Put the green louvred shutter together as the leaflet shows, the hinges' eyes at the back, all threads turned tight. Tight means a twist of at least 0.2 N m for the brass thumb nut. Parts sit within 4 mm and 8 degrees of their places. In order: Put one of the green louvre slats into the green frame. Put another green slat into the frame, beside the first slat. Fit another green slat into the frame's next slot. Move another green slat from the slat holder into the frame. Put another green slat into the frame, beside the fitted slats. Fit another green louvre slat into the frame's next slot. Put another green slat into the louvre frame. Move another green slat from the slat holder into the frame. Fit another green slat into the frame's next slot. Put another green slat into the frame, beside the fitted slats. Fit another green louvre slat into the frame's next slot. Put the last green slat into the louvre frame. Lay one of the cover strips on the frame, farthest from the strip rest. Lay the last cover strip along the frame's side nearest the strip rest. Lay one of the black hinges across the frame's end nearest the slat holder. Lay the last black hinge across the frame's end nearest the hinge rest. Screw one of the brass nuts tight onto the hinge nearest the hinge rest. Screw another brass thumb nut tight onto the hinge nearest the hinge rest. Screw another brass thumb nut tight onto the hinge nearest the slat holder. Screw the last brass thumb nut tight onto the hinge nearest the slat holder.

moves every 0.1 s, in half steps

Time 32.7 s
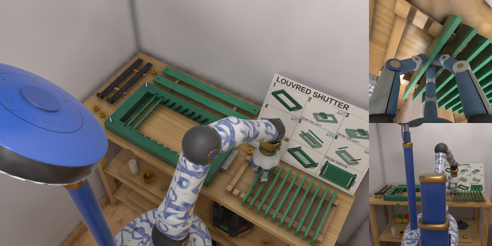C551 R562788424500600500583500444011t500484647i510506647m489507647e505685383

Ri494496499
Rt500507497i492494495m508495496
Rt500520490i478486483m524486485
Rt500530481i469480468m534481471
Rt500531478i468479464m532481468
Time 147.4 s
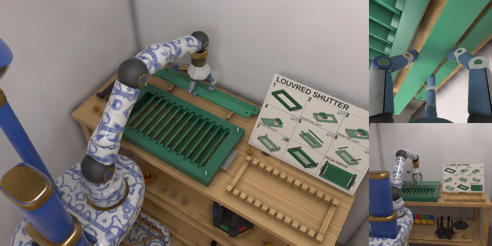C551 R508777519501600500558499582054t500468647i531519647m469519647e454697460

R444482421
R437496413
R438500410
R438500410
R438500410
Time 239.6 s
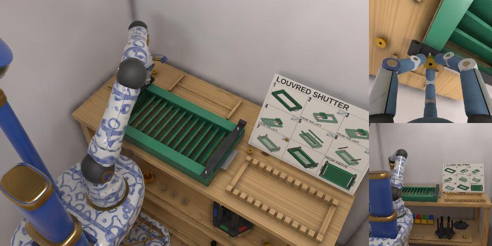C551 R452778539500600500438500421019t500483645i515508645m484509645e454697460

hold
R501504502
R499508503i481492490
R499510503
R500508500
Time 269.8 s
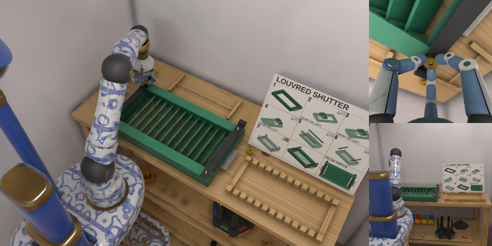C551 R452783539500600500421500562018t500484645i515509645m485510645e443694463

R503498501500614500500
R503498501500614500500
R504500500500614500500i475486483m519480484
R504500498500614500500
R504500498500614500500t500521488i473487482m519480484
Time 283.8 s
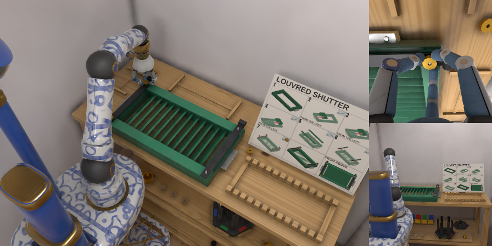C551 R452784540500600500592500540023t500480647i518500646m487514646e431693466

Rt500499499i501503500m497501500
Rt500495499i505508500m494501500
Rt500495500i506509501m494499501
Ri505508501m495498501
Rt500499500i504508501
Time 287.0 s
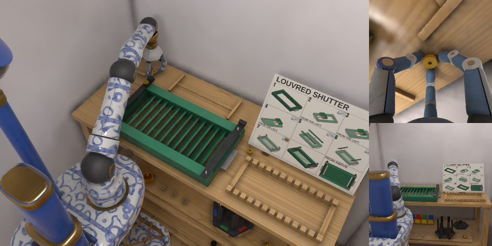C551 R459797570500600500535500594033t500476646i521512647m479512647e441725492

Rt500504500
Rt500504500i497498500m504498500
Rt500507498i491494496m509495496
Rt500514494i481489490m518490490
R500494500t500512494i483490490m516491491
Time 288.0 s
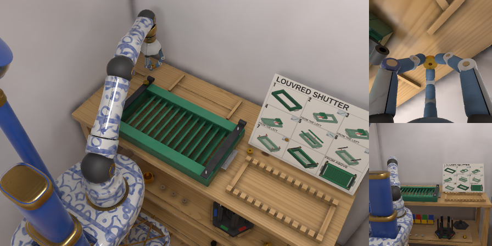C551 R458784566500600501535499594020t500482645i515508646m484509646e440716486

R513436433500484500500t500510495i485493492m514492492
R541462427498470501500t500511495i484492491m515491492
R565486424498456501500
R580498423497450499500m516491491
R582500422497448499500
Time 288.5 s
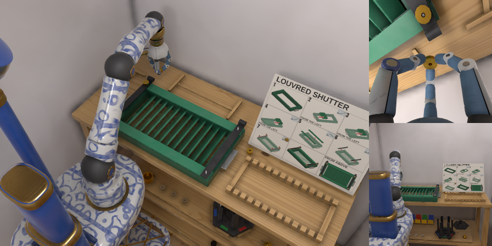C551 R470775547500600501506499600019t500482645i515508646m484509645e444700470

R580500423498448501500
R580500423498448501500
R580498423499448498500
R578498424499448498500
R580500423497448499500
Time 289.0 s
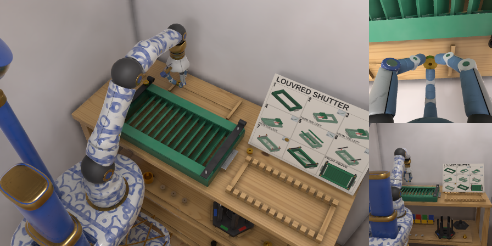C551 R491775527500600501459499591019t500482645i515508646m484509645e452694457

R581500425498448501500
R581500425500450500500
R580500423499450498500
R578500424499448498500
R578500424499448498500
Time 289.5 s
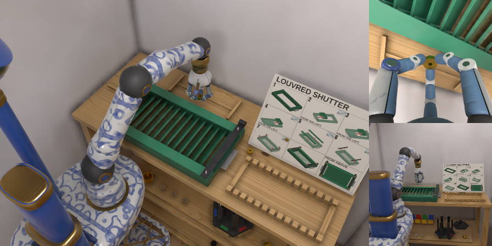C551 R511775506500600501422500562019t500482645i515508646m484509645e460693446

R581500425500448500500
R581500425500448500500
R581500425499448498500
R578500424499448498500
R578500424499450498500
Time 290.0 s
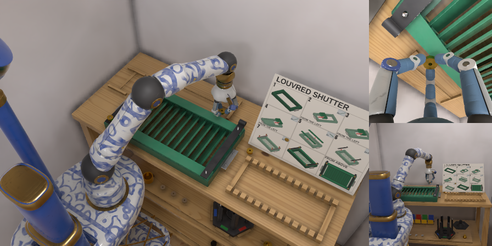C551 R532775486500600501402500520019t500482645i515508646m484509645e469696438

R575502428499452498500
R558512446499462498500
R538520465499476498500
R519514484500488500500
Ri484493492m516490491
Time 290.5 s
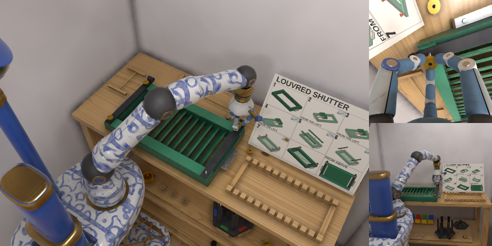C551 R546778473500600500400500490019t500482645i515508646m484509645e477701432

R498500501499500498500
hold
hold
R501502502
R501506502
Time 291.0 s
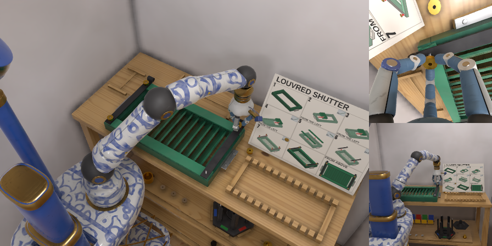C551 R546779473500600500400500490019t500482645i514509646m484508646e477701433

R501508502
R500506500
R500504500
R500506500
R500506500
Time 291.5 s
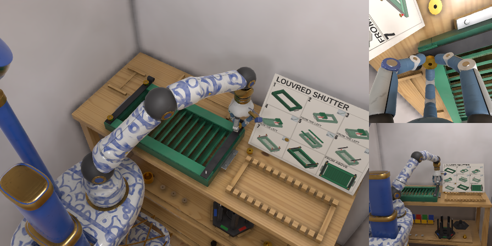C551 R546780474500600500400500490019t500482645i514509646m484508646e477701433

R500506500
hold
hold
hold
R500502500t500515492i480490488m521488487
R500506500t500516492i478490487m522488486
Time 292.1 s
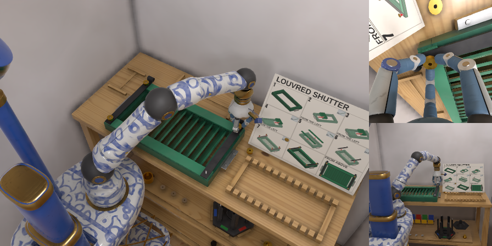C551 R546781474500600500400500490019t500482645i514508646m484508645e477701433

R499508498m523487486
R499506498500508500500t500517491i478489486m523487485
R500502500500548500500
R500502500501592502500
R500502500501616502500
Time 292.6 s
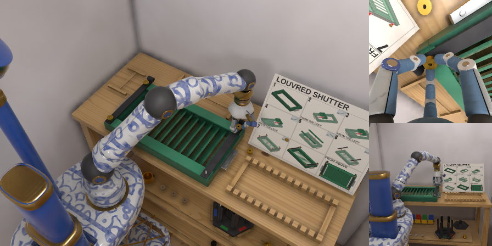C551 R546783474500600500401500513018t500483645i514508645m484509645e477701434

R500502500500622500500
R500502500500622500500i477489485m524486484
R500502500500620500500
R502502499500620500500
R502502499500622500500
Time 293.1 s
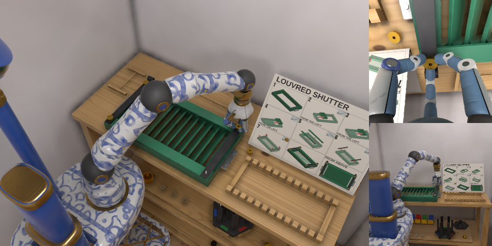C551 R545783474500600500477500597018t500483645i514508645m485509645e474700440

R501502497501622502500
R501502497501620502500
R503502496498620501500t499517491i475489485m524485484
R503502496498620501500
R503502496500620500500
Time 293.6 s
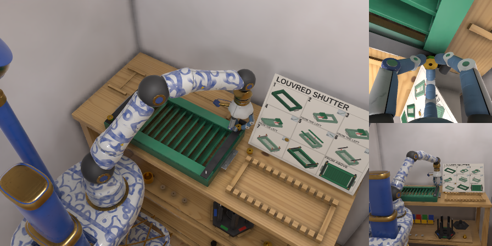C551 R545783474500600500576500565018t500483645i515508646m485509645e472701446

R503502496500620500500
R502502495500622500500
R502502495500622500500
R502502495500622500500i475491485m522485485
R502502495500620500500
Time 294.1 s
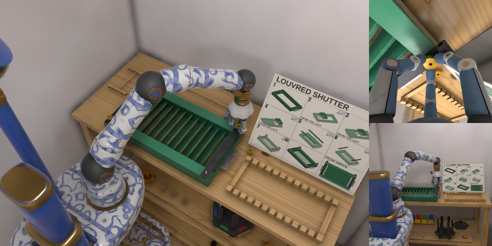C551 R546783474500600501592500461018t500483645i515508646m485509645e469702451

R502500495500620500500
R502500495500620500500
R500502496500622500500
R499500494500614500500
R500500496498572501500
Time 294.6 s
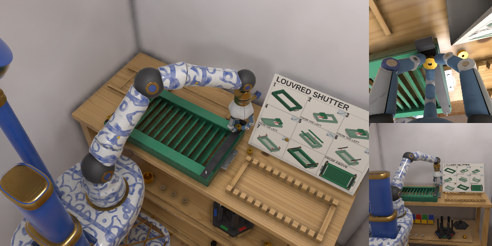C551 R546783474501600501509501400018t500482645i515508645m485508645e467704457

R500500496498528501500
hold
hold
R500498496500498500500t500514493i482493490m518489489
R500496496500490500500t500505498i493498497m507496497
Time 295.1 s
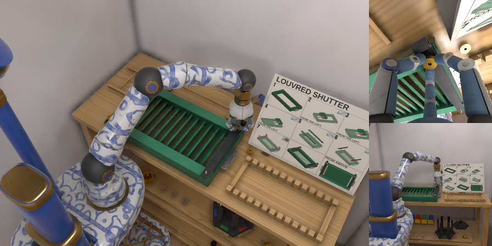C551 R546783474500600500498500400019t500482645i514508645m484508645e467704458

R500490496500450500500t500499500i501500500m499500500
R500486496500406500500t500499500i501501500m499501500
R498488496500384500500t500500499i501501499
R499494498500378500500t500501499i501501500m499501500
R501498502500378500500m499501500
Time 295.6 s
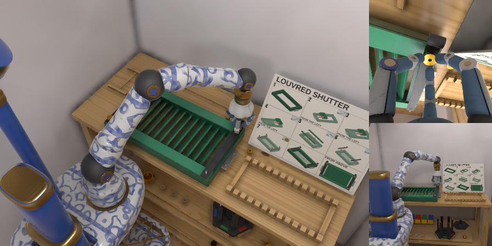C551 R546781473500600500576500435023t500480645i516509645m483508646e468702453

R501500502500380500500t500499501i503502501m498502501
R498500501500380500500t500498501i503502501
R500500500500380500500i503502501m498502501
R500498500500380500500
R500500500500380500500t500499500
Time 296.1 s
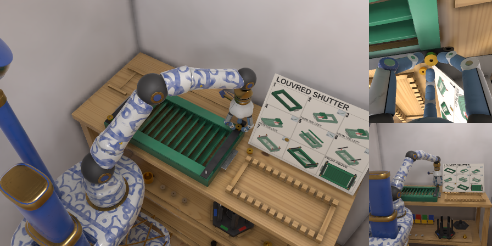C551 R546781474500600500592500538028t500478646i519511646m481511647e471701447

R500500500500380500500m499501500
R500500500500380500500
R499500503500380500500
R498500501500380500500
R500498500500380500500
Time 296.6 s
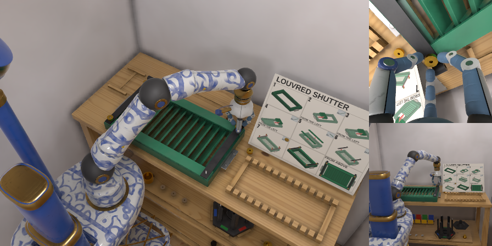C551 R546781474500600500508500600030t500477646i519511647m480511647e473700441

R500498500500380500500
R500500500499380498500
R500500500499382498500
R500500500500380500500
R500500500500380500500
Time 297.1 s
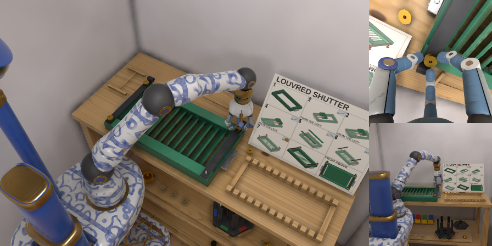C551 R546781474500600500415500552030t500477646i519511647m480511647e475701436

R500506500500380500500
R498510501500388500500
R500508500500430500500
R500502500500474500500
hold
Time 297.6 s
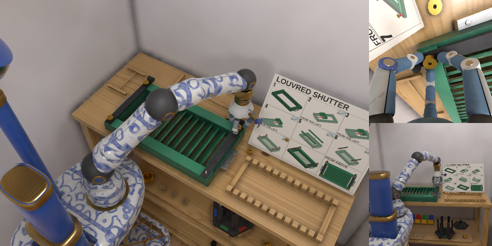C551 R546782473500600500400500490030t500477646i519511647m480511647e478702433

hold
Rt500502500i498499500m503499500
Rt500504500i496498500m504498500
Rm504498500
Ri496498498m504498498
Rt500509496i487492493m513492493
Rt500517491i479488486m522487486
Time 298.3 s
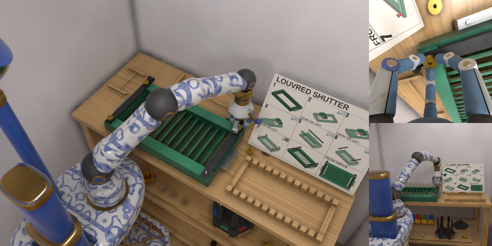C551 R546782474500600500400500491020t500481646i515508645m484509646e478702433

Rt500518491i478488486m522487486
hold
R500498500500508500500t500517491i478488486m524487485
R500498500500548500500
R500498500500592500500i479489486m523486485
R500498500500614500500
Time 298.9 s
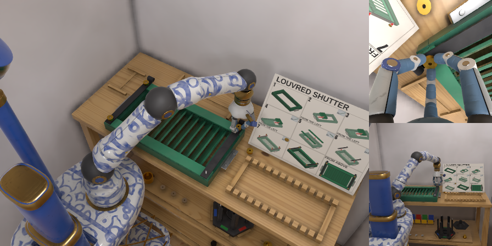C551 R546782474500600500401500514018t500483645i515507645m485510645e477701434

R500498500500620500500
R502498499500622500500
R501498497500620500500i477491486m521485485
R501498497500620500500
R501498497498620501500
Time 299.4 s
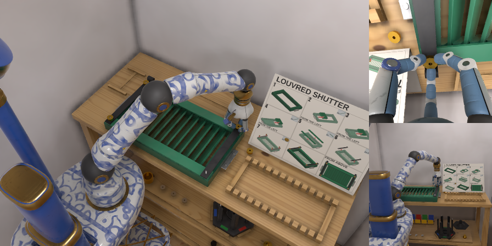C551 R545782474500600501477499597018t500483645i515507645m485510645e474700440

R501498497498620501500
R501498497500620500500i476490486m522484485
R501498497500620500500
R503498496500620500500
R503498496500620500500
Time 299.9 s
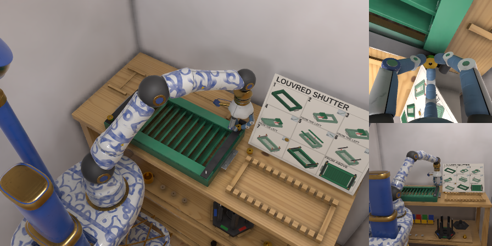C551 R545782474500600500569500573018t500483645i515507645m485510645e472701445

R502498495500620500500i476491485m520484485
R502498495500622500500
R502498495500622500500
R502498495500620500500
R499498494500620500500
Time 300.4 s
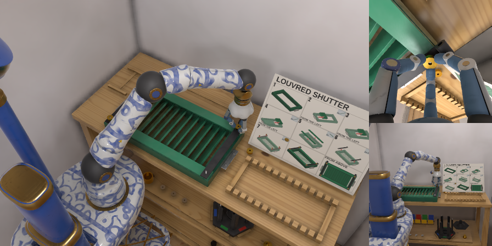C551 R546782474500600501592500461019t500482645i515507645m485509645e470702451

R499498494500620500500t500518490i475492485m521484485
R499496494498620501500
R499496494498620501500
R499496494500612500500t500519490i475492485m522484484
R499496494500572500500
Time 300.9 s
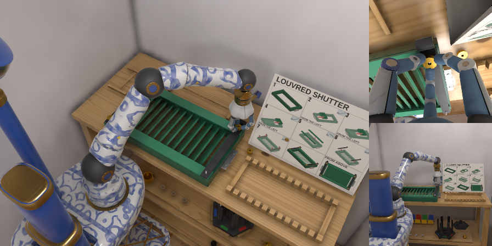C551 R546782474500600500510500400018t500482645i514507645m484508645e468704457

R498498496500528500500m523485484
hold
R498496496
Rt500515493i482493490m518489489
Rt500505498i494498497m506496497
R498494496498490501500t500499500i501500500m499500500
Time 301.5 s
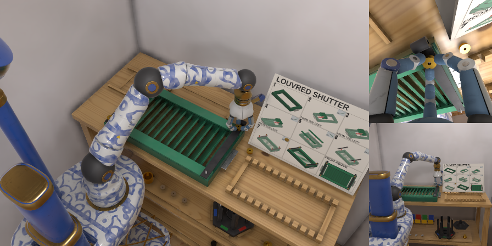C551 R546782474500600500497500400020t500480646i514508645m483508646e467704457

R498490496498450501500i501501500m499500500
R499488498500406500500t500499499i501501500m499501500
R499492498500384500500
R500498500500380500500t500499500i502502500m498502500
R500500500500380500500t500499501i503502501m498502500
